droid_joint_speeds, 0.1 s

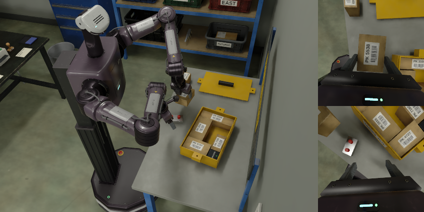R joints 90 30 -102 125 -72 -22 -30, 379 -32 153, 25 15 -96, 53 -85 0, 86. L joints 109 25 -127 112 -75 -4 62, 436 191 141, 13 32 -94, 93 -36 0, 80. Torso joints 800. Base. Camera 540 -978 1305, -15 67 -73, 99 14 -7

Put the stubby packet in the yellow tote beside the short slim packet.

[-0.01, -0.01, -0.01, -0.01, 0.01, -0.01, 0.00, 0.21, 0.01, -0.25, 0.11, -0.48, 0.33, -0.12, -1.70, 0.30, 0.005, 0.000, 0.000, 0.00]
